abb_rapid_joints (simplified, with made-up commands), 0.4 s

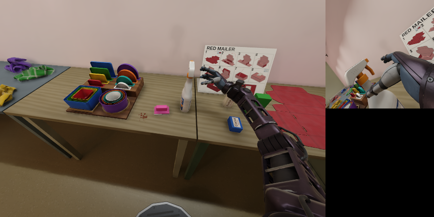R joints 50 47 -36 57 155 -44 -17, 645 -269 208, 24 97 -1, 94 -23 26, 81, tips 13 -8 104, 19 96 101, 3 98 104, -10 56 102, -26 72 92. Torso joints 573. Base. Head -6 45. Camera 132 -12 517, 70 -7 -71, -11 -99 0
MoveAbsJ [49.9,47.0,-35.7,57.0,155.4,-44.2,-17.0], v10, fine, tool0;
g_MoveTo 80.6;
Set_thumb [12.6,-7.6,104.2];
Set_index [18.5,96.3,101.2];
Set_middle [3.0,98.2,103.7];
Set_ring [-10.2,56.4,101.9];
Set_little [-25.6,72.5,92.2];
Set_torso [573.5];
Set_base [0.0,0.0,0.0];
Set_head [-6.1,45.0];

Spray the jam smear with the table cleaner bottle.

MoveAbsJ [49.7,46.0,-35.3,57.8,154.7,-43.2,-16.8], v20, fine, tool0;
Set_thumb [12.7,-7.7,104.1];
Set_index [18.6,96.5,101.1];
Set_middle [3.0,98.4,103.7];
Set_ring [-10.1,56.7,101.9];
Set_little [-24.2,67.7,92.5];
Set_base [0.1,0.0,0.0];
